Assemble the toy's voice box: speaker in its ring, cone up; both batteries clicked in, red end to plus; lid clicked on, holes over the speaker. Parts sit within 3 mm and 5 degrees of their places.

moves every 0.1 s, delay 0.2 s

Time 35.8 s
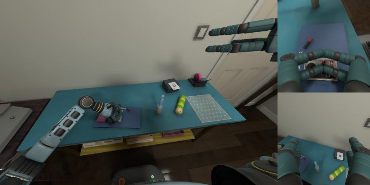C546 R560521321453533582587504549112t519434631i519566631m481566631r481434631e619570264 L471632324570572506497510401000t519506609i519494609m481493607r481506607e399604253

L498496500
L499493499m500502500
L499493499
hold
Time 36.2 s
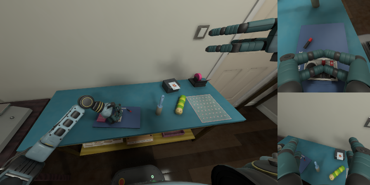C546 R560521321453533582587504549112t519434631i519566631m481566631r481434631e619570264 L471632324569572505497510400000t519506609i519493609m481493608r481506608e399603253

Lt500499499i500501499
L500498499
hold
hold
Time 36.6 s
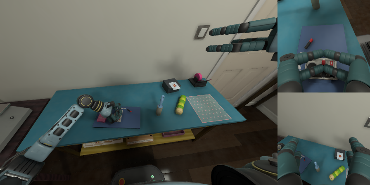C546 R561523323453533582588504548112t519434631i519566631m481566631r481434631e620572265 L472633326570571505497510401000t519506609i519493609m481493609r481506609e400606255

L500495499t500501500i500500499m500500499r500500499
L500490500t500508500i500493500m500494500r500507500
L501486501t500511500i500486500m500487500r500514500
L504484502500501500500t500515501i500485501m500485501r500515501
L507487503499504500500r500511500
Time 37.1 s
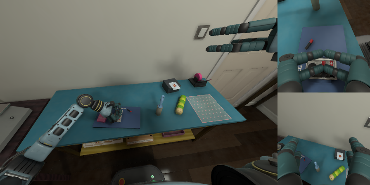C546 R561522320454533582588504548112t519434631i519566631m481566631r481434631e619571262 L472629324570571504496510401004t519511609i519490609m481490609r481509609e399604255

L510490505498508500500t500506500i500495500m500494500
L515495508497514500500
L520498511497520500500t500499500m500500499
L525501513496526500500t500499500
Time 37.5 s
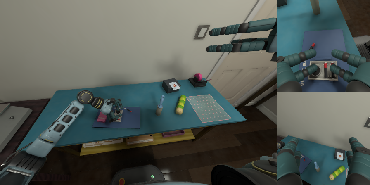C546 R561522320454533582588504548112t519434631i519566631m481566631r481434631e619571262 L474626325570571500491508401029t519523609i519478609m481478609r481522609e402603260

L527501515495529501500
L526501514495527501500
L524500512496523501500
L518500509498517501500
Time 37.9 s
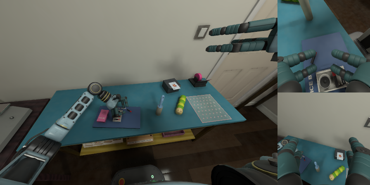C546 R561522320454533582588504548112t519434631i519566631m481566631r481434631e619571262 L482626329567571477464503407028t519522609i519477609m481478609r481522609e415598275

L513500506499511501500
L507500503
hold
hold
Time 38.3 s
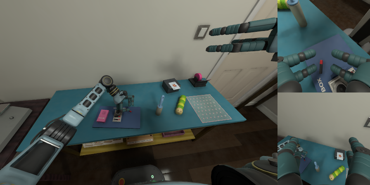C546 R560522320454533582588504548112t519434631i519566631m481566631r481434631e619571262 L487626332560570462447500415028t519522609i519477609m481478609r481523609e424593283

hold
hold
L500503500t500495500i500505500m500504500r500495500
L500508500
L500515500t500495500i500505500m500504501r500495500
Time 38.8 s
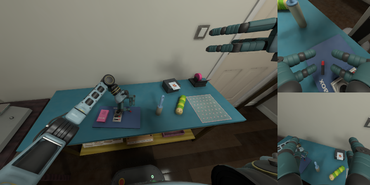C546 R561522320454533582588504548112t519434631i519566631m481566631r481434631e619571262 L488627332560571462446500416027t519521609i519478609m481478609r481522609e424592283

L500521500t500499499i500502499m500502499r500498499
L500521500501501500500t500496498i500506497m500506497r500494497
L500517500t500499499i500502499m500502499r500498499
L500510500t500497499i500504498m500504498r500496498
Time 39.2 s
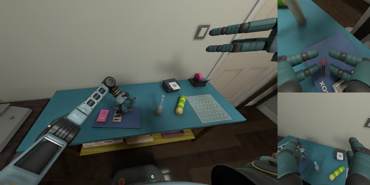C546 R560522320454533582588504548112t519434631i519566631m481566631r481434631e619571262 L488632333560571462446500416017t519516608i519483608m481483608r481517608e426593283

Lt500501501i500499502m500499502r500502502
Lr500502502
L499500499i500498502r500502502
hold
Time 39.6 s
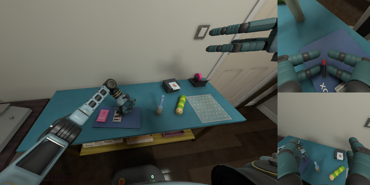C546 R560522320454533582588504548112t519434631i519566631m481566631r481434631e619571262 L488635333559571462446500416015t519516609i519485609m481484608r481516609e427594283

hold
Lt500495500i500505500m500505500r500495500
hold
Lt500495500i500505500m500505500r500495500
Lt500495500i500505500m500505500r500495500
Lt500495500i500505500m500505500r500495500
